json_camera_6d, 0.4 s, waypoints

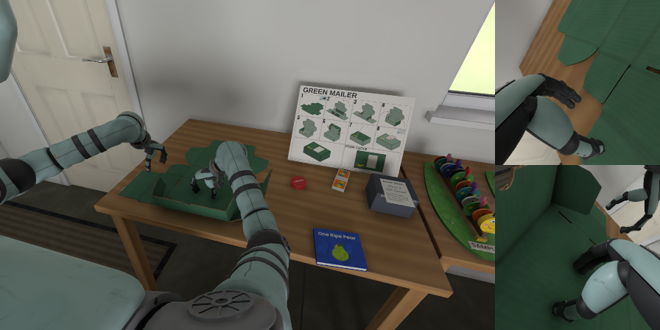R -142 93 803, -3 81 59, -90 -28 33, 52, tips 12 8 104, 18 73 105, 4 72 105. L -331 -1 873, -18 83 52, -40 42 -81, 58, tips 13 -4 104, 17 -75 105, 3 -75 105. Base. Camera 1323, 3 -81 -58
{"right": {"position": [-0.142, 0.093, 0.803], "rotation": [-0.435, 0.515, -0.738, -0.900, -0.280, 0.335], "gripper": 0.052, "thumb": [0.012, 0.008, 0.104], "index": [0.018, 0.073, 0.105], "middle": [0.004, 0.072, 0.105]}, "left": {"position": [-0.331, -0.001, 0.873], "rotation": [0.900, 0.352, -0.257, -0.399, 0.424, -0.813], "gripper": 0.058, "thumb": [0.013, -0.004, 0.104], "index": [0.017, -0.075, 0.105], "middle": [0.003, -0.075, 0.105]}, "base": [0.000, 0.000, 0.000]}

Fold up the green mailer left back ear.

{"right": {"position": [-0.140, 0.104, 0.810], "rotation": [-0.436, 0.512, -0.740, -0.899, -0.280, 0.335], "gripper": 0.056, "thumb": [0.012, 0.006, 0.105], "index": [0.018, 0.074, 0.105], "middle": [0.004, 0.073, 0.105]}, "left": {"position": [-0.331, 0.012, 0.884], "rotation": [0.899, 0.354, -0.260, -0.401, 0.422, -0.813], "gripper": 0.058, "thumb": [0.013, -0.003, 0.104], "index": [0.018, -0.076, 0.105], "middle": [0.003, -0.074, 0.105]}, "base": [0.000, 0.000, 0.000]}
